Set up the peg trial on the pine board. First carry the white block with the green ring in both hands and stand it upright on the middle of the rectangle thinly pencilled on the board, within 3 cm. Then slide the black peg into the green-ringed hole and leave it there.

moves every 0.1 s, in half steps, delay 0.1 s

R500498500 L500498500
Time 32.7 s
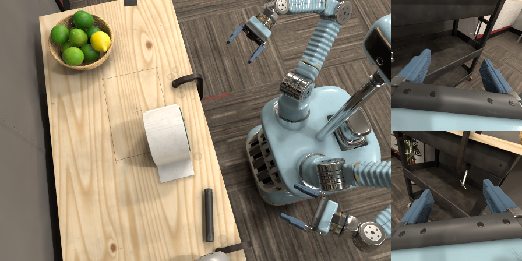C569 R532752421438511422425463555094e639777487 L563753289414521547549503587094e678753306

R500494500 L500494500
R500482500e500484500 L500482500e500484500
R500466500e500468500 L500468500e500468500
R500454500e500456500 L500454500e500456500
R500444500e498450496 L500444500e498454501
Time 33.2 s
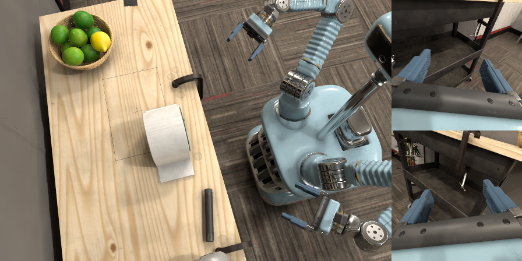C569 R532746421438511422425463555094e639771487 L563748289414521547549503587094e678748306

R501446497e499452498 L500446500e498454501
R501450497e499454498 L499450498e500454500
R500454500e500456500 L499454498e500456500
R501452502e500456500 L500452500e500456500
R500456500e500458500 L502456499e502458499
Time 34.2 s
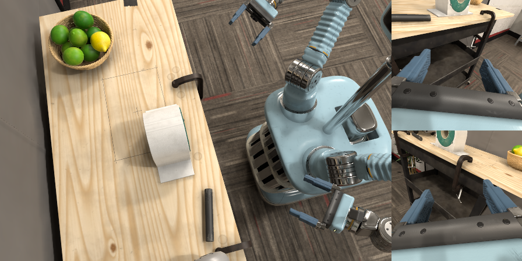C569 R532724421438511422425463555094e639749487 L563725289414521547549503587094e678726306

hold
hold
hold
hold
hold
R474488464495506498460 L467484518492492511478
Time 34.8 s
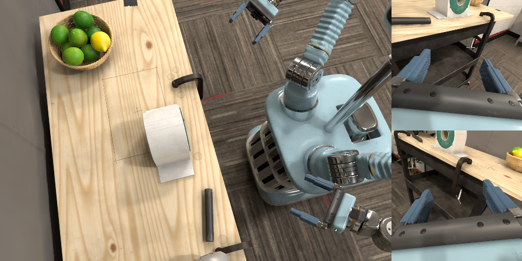C569 R532723421438511422425463555094e639748487 L563724289414521547549503587094e678724306

R448480427488512494460 L431472537483484521500
R432478408485514492460 L412466548479480525500
R434476412486514493460 L414466547479480525500
R436476411484514494460 L415466549479480525500
R436476411484514494460 L415466549478480524500
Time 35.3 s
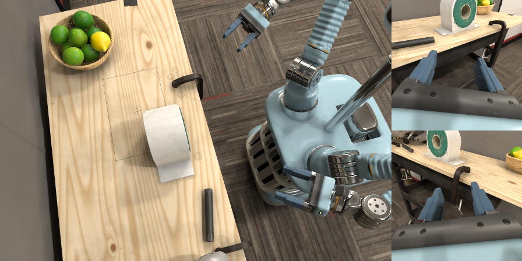C569 R518719403431507428429472565038e626732479 L546718298406511533534523591072e675723304

R435476409484516494469 L417466548476478520500
R433474410484516494500 L418468547475476516500
R433476410484516494500 L418468547476474514500
R436476411484514494500 L418466547476474509500
R436474411484514494500 L420466547475472508500e422460531
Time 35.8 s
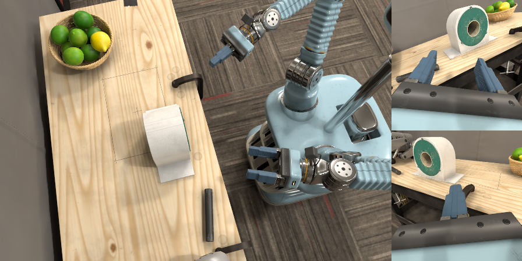C569 R501714381423503437437485576000e609717463 L524711310401502513512546588072e660716300

R437474413484516494500 L424468545475470503500e414464529
R437476413484516494500 L426470544474470501500e403472506
R442476419484514494500 L426470544475470499500
R464482446489508496500 L426470544475470499500
L431472541478472500500
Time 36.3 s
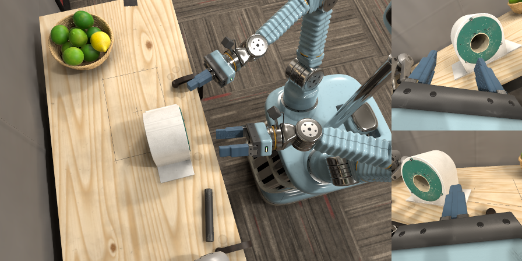C569 R485709359416501446446499584000e592710446 L504704321401501487491564576072e633709300

R502492499 L458480529485482501500
hold
hold
hold
hold
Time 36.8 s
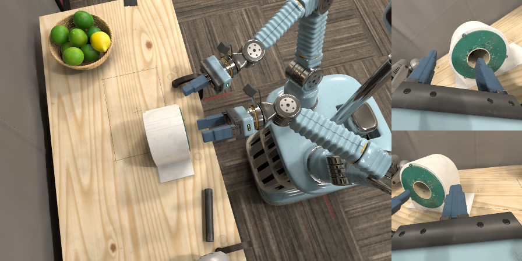C569 R485709358415500447447500585000e591710446 L497701326403500476483571569072e622710298

hold
L503496501
R503494501 L503494501
hold
R504494500 L503494501
L503496501
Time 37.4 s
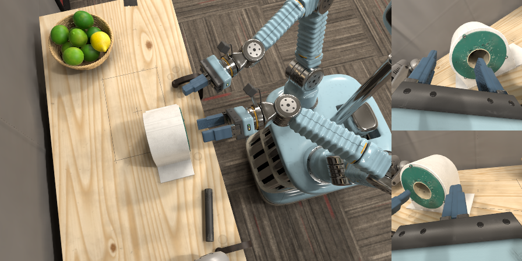C569 R485708358415500447447500585000e591710446 L497701326403500476483571569072e622710298

hold
hold
R488502493 L480510494
R473508484 L455520490500498500500
R459514479 L435518484
R462510480500502500500 L432504483
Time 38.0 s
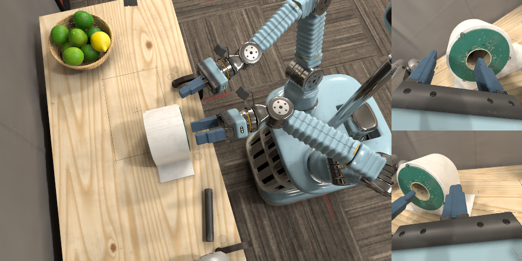C569 R480710356415500447447500585000e587710443 L489704324403500475483571569072e614711297

R466508480 L432496483
R466510480 L434496482
R465510481e457508483 L452496487
R467508482 L472496493
R480504490 L490496498
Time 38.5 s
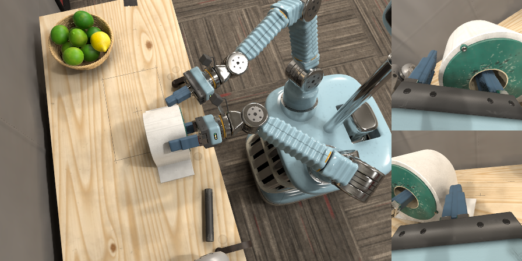C569 R470713351415500448448500585000e577712439 L475704320403500475483571569072e601715296

hold
hold
hold
hold
L503496501500500500460
L503496501500500500460
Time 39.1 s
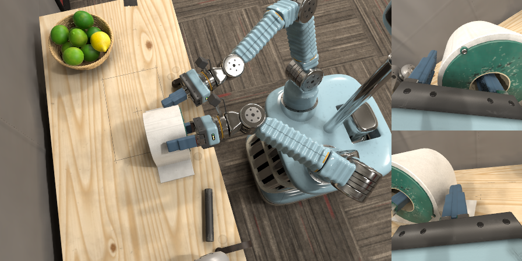C569 R470714350415500447447500585000e576712438 L474704320403500475483571569065e600715296

L503496501500500500460
L502496499500500500460
L503498501500500500490
L503498501500500500490
R503496492 L501498502503500501490
R506496480 L500500504
R509496476 L501500506505500502500
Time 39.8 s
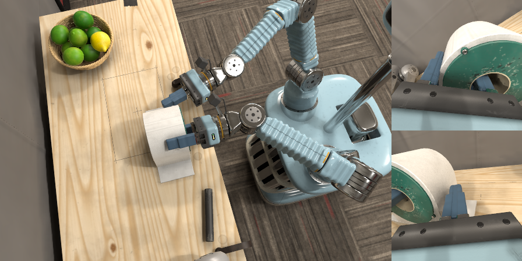C569 R470714349415500447447500585000e575712437 L474704320403500475482571568049e600715296

R507498486 L501500506
hold
hold
R504474494 L501476506
R503450496 L499454507
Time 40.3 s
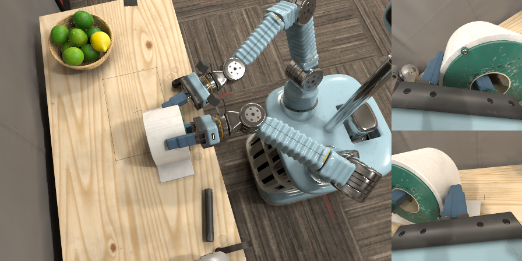C569 R470714347414500448448500586000e575712436 L474704320403500475482571568049e600716297

R497440504 L492442517
R486452518 L481452531
R464470537 L458470551
R448484553 L442482565
R440492560 L433490574
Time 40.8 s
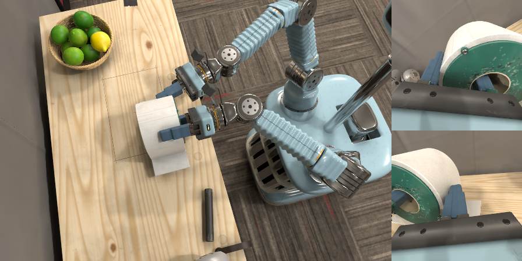C569 R464705354414501448448500586000e574712436 L468695326403501475482570569049e588719303

R441494559 L437492572
R450494548e470514507 L446494563
R461492539e461522521 L458494551
R466490531e455528532 L463492544
R470498530e459526530 L467498542
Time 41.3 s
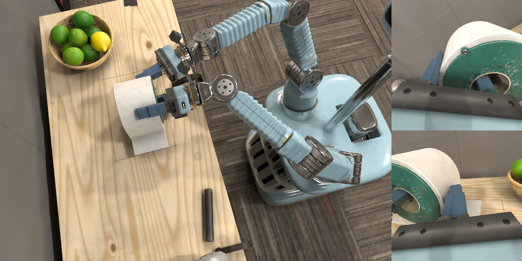C569 R450705367414501448448500586000e567716440 L454695340403501474482570569049e572727318

R476510525e473518522 L473512537
R488524512e491506504 L482524524
R496536500e508494483 L493536514
R503536492e515486471 L500536504
R509526491e512488474 L504526503
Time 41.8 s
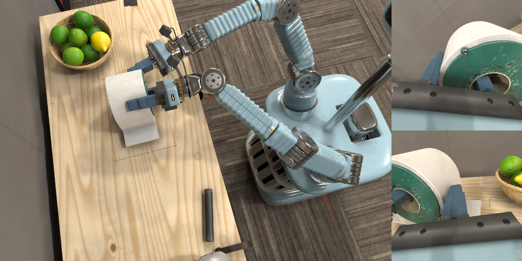C569 R444711373415501448448500585000e566716439 L448702346403500474482570569049e568730320

R508510494e505496487 L504512505
R506502493e499500494 L503504505
Re496502497
hold
hold
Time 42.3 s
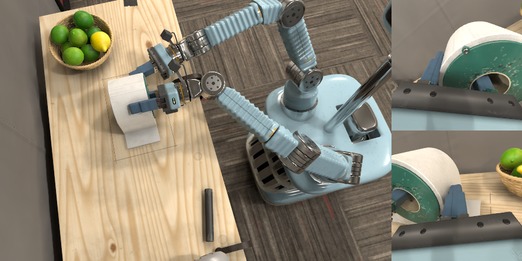C569 R445714373415500448448500585000e567715438 L448704346403500475482569570049e569730319

R508498507 L503500501497502499500
R512498521 L504498498496502497523
R511496523
hold
L503496496498500501500
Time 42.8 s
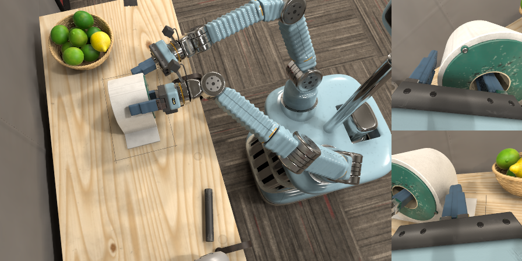C569 R446714376415500447447500585000e569715441 L448704346403501475483570569072e569730319

hold
hold
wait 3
R503498496 L504496498
hold
hold
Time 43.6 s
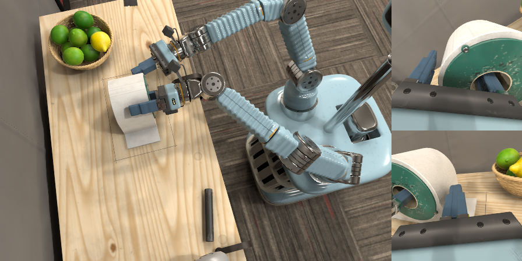C569 R446714376415500447447500585000e569715441 L448704345403500475483571569072e569730319

L504496498
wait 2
R535486519 L547496511
R567478539 L591498519
R591472552 L612494518503496501500
R587484547 L591500501509490500500
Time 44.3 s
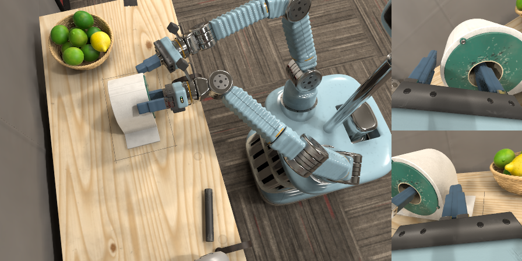C569 R454711382415500448448500585000e580712445 L460704348403499475482571568072e579722313

R585494548 L564506481517480499500
R581496546500500500540 L543506460524474500500
R552500531502500499540 L531508450527470501500
R522500509502500499539 L532508445528468502500
L532510447527466501500
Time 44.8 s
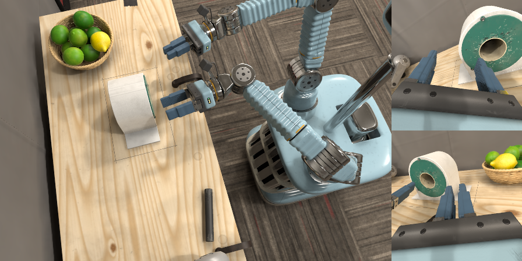C569 R472710392415500448448500585026e597711449 L473706341409504458468558575072e584719312

L533510449527466501476
L534510451527468501500
L533510449528468502500
L533510449528466502500
L534510451528466502500
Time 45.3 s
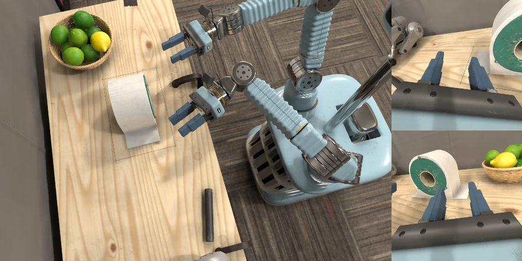C569 R472710392415500448448500585044e597711449 L481709328424516437446540574048e583719314

L536510450527468501500
L536510450527468501500
L536510450528466502500
L535512452528466502500
L534512455527468501500
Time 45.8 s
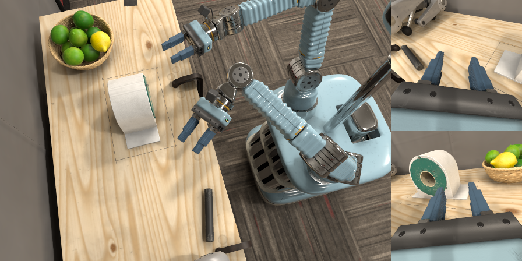C569 R471710392415500448448500585044e597711449 L490712316444532424426522564048e582720314

L534510455527468501500
L536510454527468501500
L536512454528468502500
L537512456526468503500e500500504
L535510457525468501500e503496512
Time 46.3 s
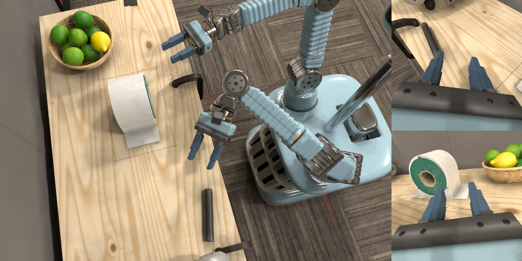C569 R471710392415500448448500585044e597711449 L499717303467552421409506542048e581721314

L536508459527470501500e502498513
L532510460525470501500e495502509
L523506474516480501500e496504506
hold
hold
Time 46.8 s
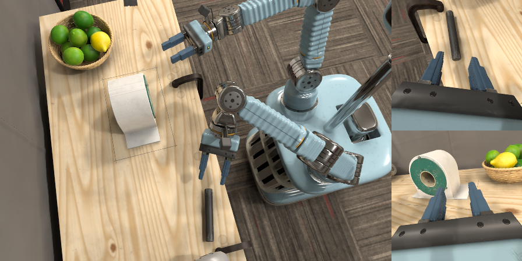C569 R471710392415500448448500585044e597711449 L505719296482564425403500524048e581721316

hold
L499516479
L496534458500498500500
L492542446
L491536453
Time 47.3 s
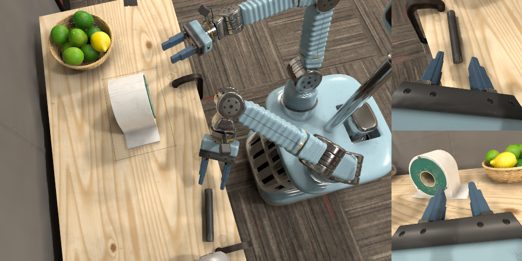C569 R472710392415500448448500585044e597711449 L504723291483564425403501523048e583720311

L495524467
L499512483
L501502493
L501500497
hold
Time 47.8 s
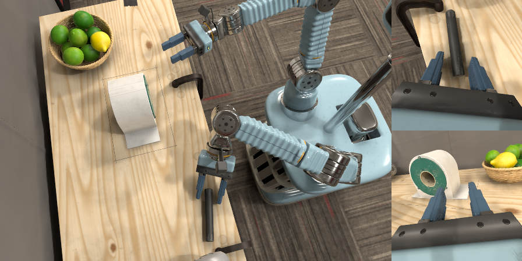C569 R471710392415500448448500585044e597711449 L502728285482564425403500523048e584720307

hold
hold
L503496501501500502460
L503496501501500502460
L502496499500500500460
L502498499500500500467
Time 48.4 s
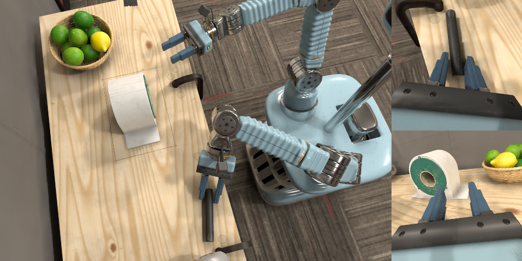C569 R472710392415500448448500585044e597711449 L502728285482564425403500523021e584720307

hold
hold
L503494501
L502476513502502499500
L502458528503504501500
L502458546504512505500
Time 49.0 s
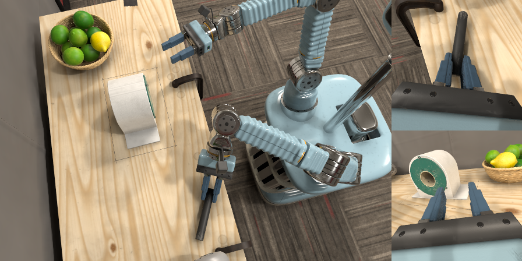C569 R471710392415500448448500585044e597711449 L502726287482565426403500524021e583720310

R503496501 L502470555506520508500
L503482563510528513500
L505490566513532514500
L506492568513534514500
L505492571513536514500
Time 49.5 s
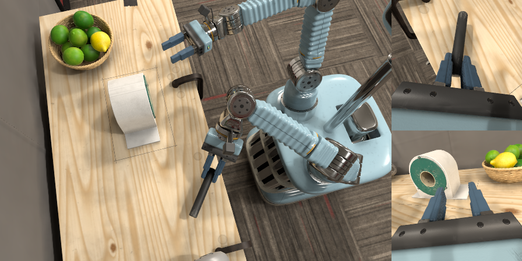C569 R472710392415500448448500585044e597711449 L502720302462567437410489543021e592716309

L505492571515534513500
L507492570515534513500
L504490573515534513500
L503488576514534516500
L496488580514534516500
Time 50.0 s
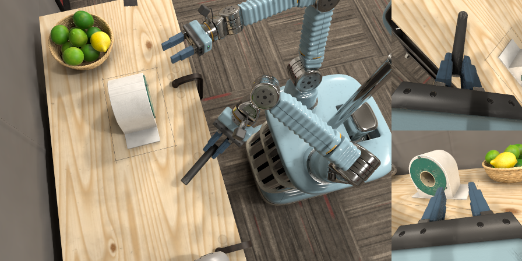C569 R472710392415500448448500585044e597711449 L503719320438568460429474565021e602712305

L491486584513534514500
L483484594515536513500
L478482599515534513500
L476482604514534516500
L474480605514534516500
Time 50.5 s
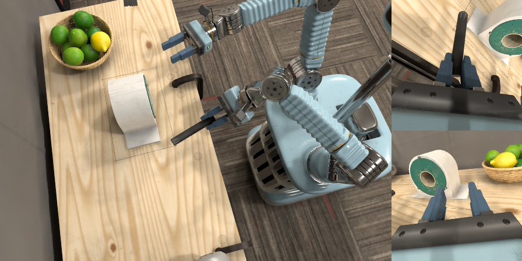C569 R471710392415500448448500585044e597711449 L499716343423563489454458578021e602712306

L474478605514536516500
L474480599513534514500
L484486565509522509500
hold
hold
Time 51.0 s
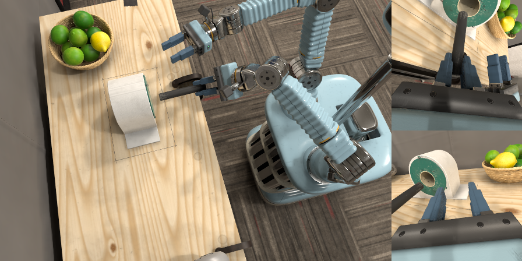C569 R471710392415500448448500585044e597711449 L494712365418555514479447582021e596714308

hold
L502498499
hold
hold
L502498499
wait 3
L477498493
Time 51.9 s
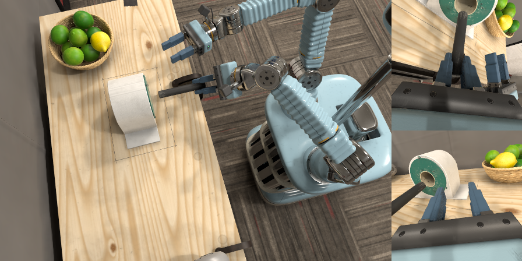C569 R471710392415500448448500585044e597711449 L494713365417555514479447582021e596714308

L449498486
L434502482
L437500483
L438500481
L436500482
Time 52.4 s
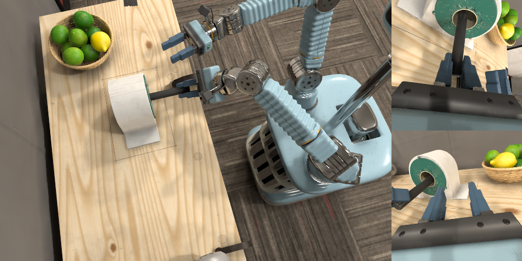C569 R471710392415500448448500585044e597711449 L479713361418555514479447582021e585719312

L436500482
L441500484
L456504486
L473504490
L489500496
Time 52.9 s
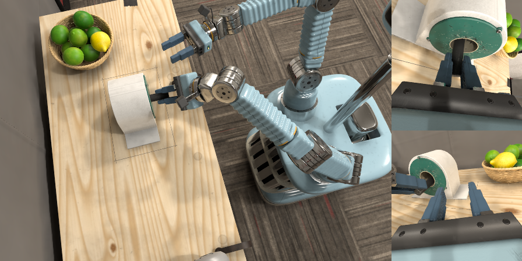C569 R471710392415500448448500585044e597711449 L465715358417555514479447582021e574725318

hold
hold
hold
L504500498500500500524
hold
hold
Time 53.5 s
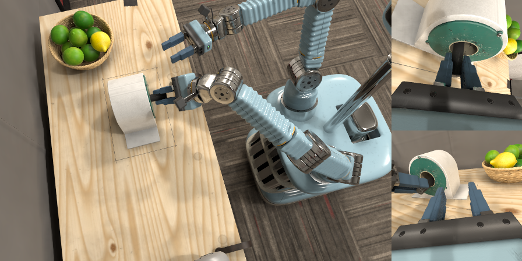C569 R471710392415500448448500585044e597711449 L465715358417554514479447582042e574725318

L502496499
hold
hold
L524484504
L562464515
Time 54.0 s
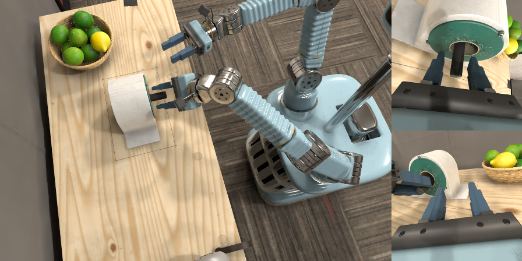C569 R471710392415500448448500585044e597711449 L466715358417554514479447582045e575725318

L594446522
L607440525
L585452520
L545474510
hold
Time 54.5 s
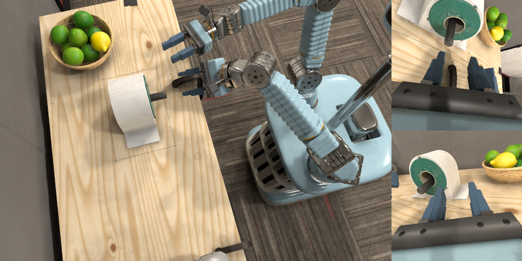C569 R472710392415500448448500585044e597711449 L486704363417554514479447582045e587717315

hold
hold
hold
hold
hold
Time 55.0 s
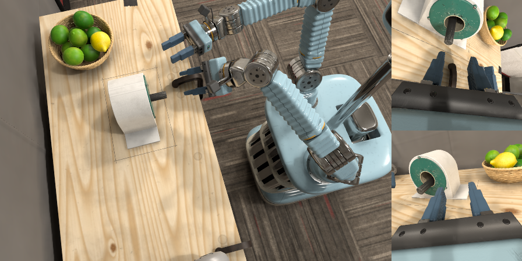C569 R471710392415500448448500585044e597711449 L486704363417554514479447582045e587717315

hold
hold
hold
hold
hold
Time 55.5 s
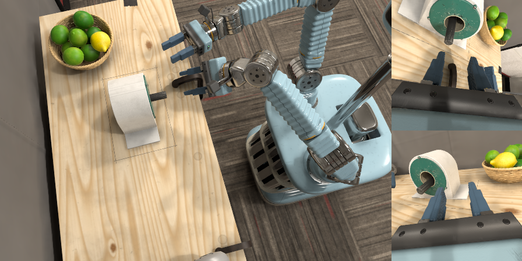C569 R471710392415500448448500585044e597711449 L486704363417554514479447582045e587717315

done
